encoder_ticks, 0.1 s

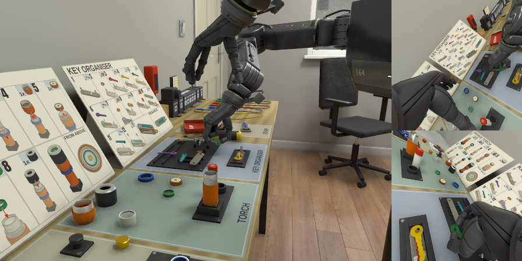R joints 89 43 -112 117 39 -57 82, 498 -102 38, -1 2 -100, 97 22 0, 7, tips 15 24 91, 15 52 92, 6 37 56, -8 35 50, -18 34 45. L joints -57 140 61 103 104 -43 15, 541 92 242, 0 0 -100, -72 70 0, 81, tips 13 10 103, 18 -89 104, 3 -90 105, -11 -90 102, -24 -88 86. Torso joints 676. Base. Camera 661 693 307, -12 -95 -27, -99 13 -1
3059,2532,773,3378,2496,1394,2982,7,15,24,91,15,52,92,6,37,56,-8,35,50,-18,34,45,1404,3640,2746,3221,3234,1555,2219,81,13,10,103,18,-89,104,3,-90,105,-11,-90,102,-24,-88,86,676,0,0,2048

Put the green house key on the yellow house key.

3038,2428,785,3423,2473,1161,3262,0,15,29,89,15,48,91,6,37,56,-8,35,50,-18,34,45,1403,3640,2746,3222,3233,1556,2219,81,13,10,103,18,-89,104,3,-90,105,-11,-90,102,-24,-88,86,676,0,0,2048
